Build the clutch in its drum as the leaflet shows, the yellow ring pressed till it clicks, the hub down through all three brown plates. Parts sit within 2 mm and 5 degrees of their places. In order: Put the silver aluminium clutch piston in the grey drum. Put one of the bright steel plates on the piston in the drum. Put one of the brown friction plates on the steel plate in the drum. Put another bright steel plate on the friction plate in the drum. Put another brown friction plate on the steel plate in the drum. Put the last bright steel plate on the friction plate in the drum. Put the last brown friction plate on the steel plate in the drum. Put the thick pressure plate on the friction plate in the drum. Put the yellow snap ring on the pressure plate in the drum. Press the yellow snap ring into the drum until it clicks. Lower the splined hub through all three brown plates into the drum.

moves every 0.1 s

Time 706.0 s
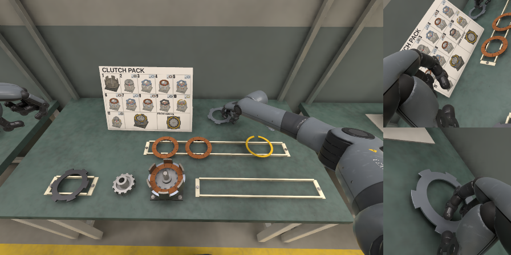C548 R551655403500600501451499587007t516529608i525561610m506544565r487541558e589578301 L394581327500600500441500419012t517474608i526434609m506456574r487459567e385513223

R500485499i499479485m500501498r500501499
hold
hold
hold
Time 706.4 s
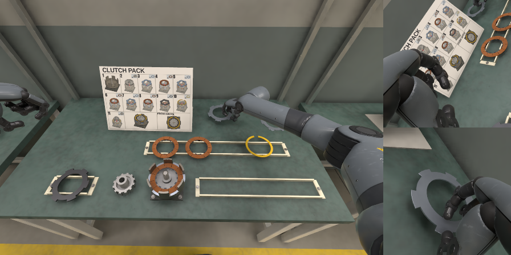C548 R551651403500600501451499587007t516529608i525561610m506545563r487542557e591577301 L394581327500600500441500419012t517474608i526434609m506456574r487459567e385513223

R499491499500498501500
R499483497501496502500
R498476491501493502500
R494476481501491502500
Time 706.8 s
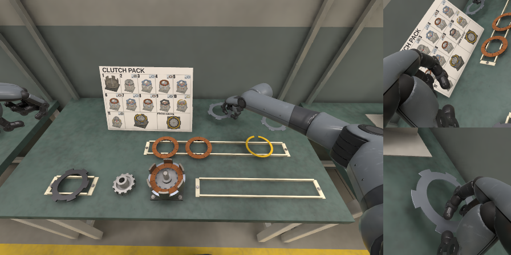C548 R550645402498600501446498584007t516529608i525561610m506545563r487542557e594574300 L394581327500600500441500419012t517474608i526434609m506456574r487459567e385513223

R489481469501490503500
R484489458501489504500
R480493453501488503500
R477494453500489503500e521492481
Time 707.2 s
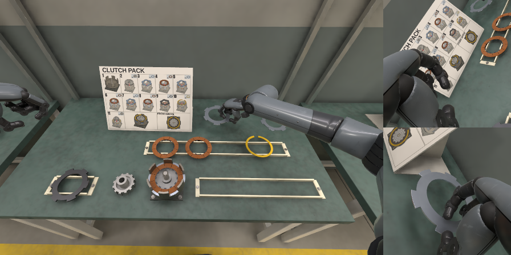C548 R544639386494600503434494575007t516529608i525561610m506545563r487542557e605571292 L394581327500600500441500419012t517474608i526434609m506456574r487459567e385513223

R474495454500489504500e517493484
R472496456500489504500e513496486
R470496457501489503500e509497490
R469495458501489503500e507499491
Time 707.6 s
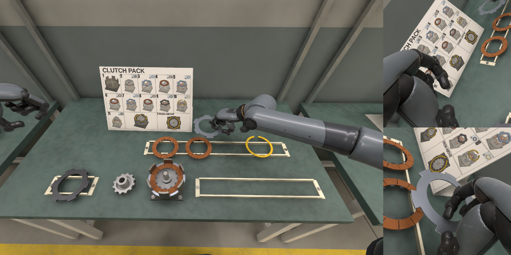C548 R532638367490599503423490563007t516529608i525561610m506545563r487542557e612569286 L394581327500600500441500419012t517474608i526434609m506456574r487459567e385513223

R468496458500489504500
R468495458500489504500
R468495459501489503500
R468495459501489503500
